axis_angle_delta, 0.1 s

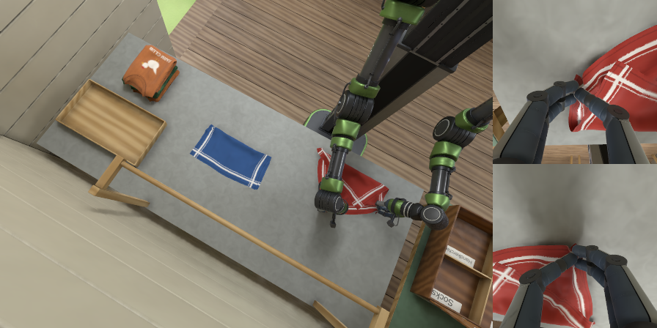R 598 -9 51, 0 0 -100, 38 -93 0, 0, tips 0 -5 141, 12 5 144, -12 6 144. L 478 212 55, 0 0 -100, -11 -99 0, 0, tips 0 8 145, 12 -3 146, -12 -3 146. Base. Camera 867 -321 1157, -23 -8 -97, -50 87 5

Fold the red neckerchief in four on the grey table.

right position: 0.1 -0.2 0.4; gripper: 0.0; thumb: 0.0 1.5 -0.8; index: 0.0 -1.3 -0.6; middle: 0.0 -1.4 -0.6
left position: 0.2 0.0 0.4; thumb: 0.0 -2.4 -1.4; index: 0.0 1.9 -1.0; middle: 0.0 1.9 -1.0
base: 0.0 0.0 0.0
